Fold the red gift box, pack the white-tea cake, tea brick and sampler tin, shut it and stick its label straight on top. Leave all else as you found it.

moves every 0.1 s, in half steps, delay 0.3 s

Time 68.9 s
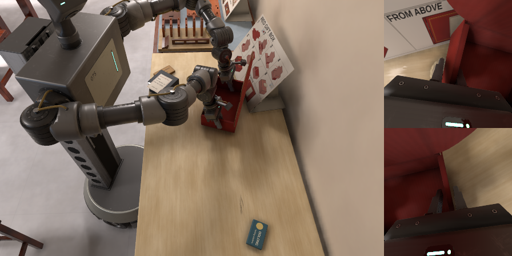C554 R534748430535593489469501405030e485663386 L553748487535593490469501405030e502655542

hold
hold
hold
hold
hold
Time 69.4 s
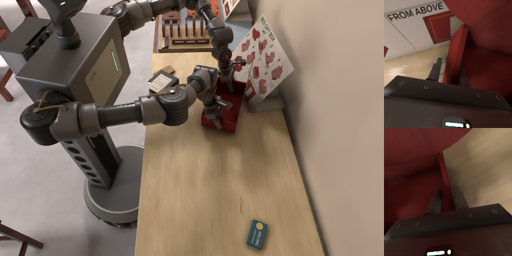C554 R534748430534593490470501405030e485663386 L553748487535593490470501405030e502655542

hold
R500470500500500500477 L498472500500500500477
R500438500 L498440500
R496408501e504418497 L496408499e491442507
R488394500e497394494 L490394497500500500485
R466400490e494386483 L468408490502494502500
R445424479e490394471 L443440481503486506526
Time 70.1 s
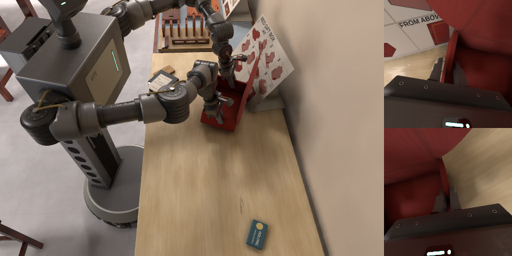C554 R534737430534593490470501405009e486654385 L553737487535593489470500405012e500648544

R439458470e489414465 L421484466501468510500
R443484463e493444465 L407520454502454512522
R464498474 L415536455502456512500e542486424
L435530466501466510500e532482437
L463516481499482506500
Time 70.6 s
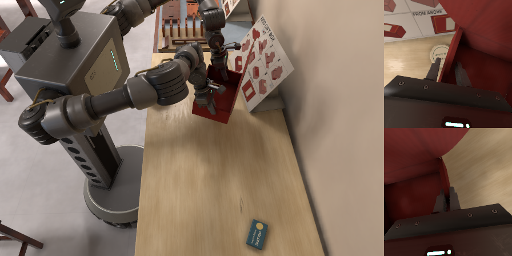C554 R521720424535593489470501405009e484630378 L536725481532595497491500400048e503639538

R500500514
L494502489
hold
L498500486
L499496492502504500500
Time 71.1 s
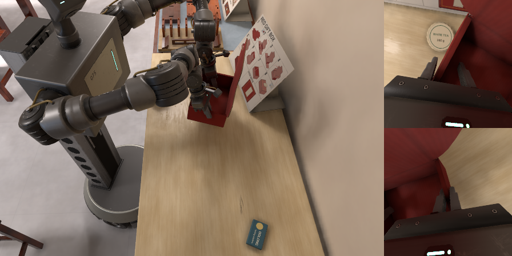C554 R519720421534593488471498404011e484629377 L528729478527596501506500400050e506637531

L502492498500512500503
L503488506498520500500
L504484512498524500507
R501500504502502500495 L506480515498526498500
L506474515498526498500
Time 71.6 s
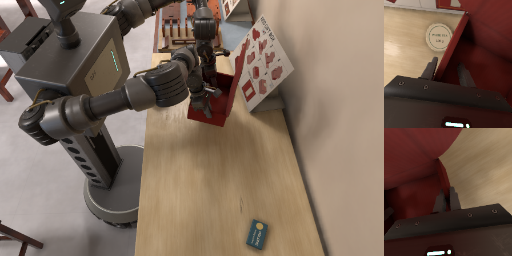C554 R519720422534593490471500404010e484629377 L528728478527596497497498400052e504637535

L506456511498516500500
L505436507
L505424505e481454509
L503422508500500500500e477448507
L496426533e459448526
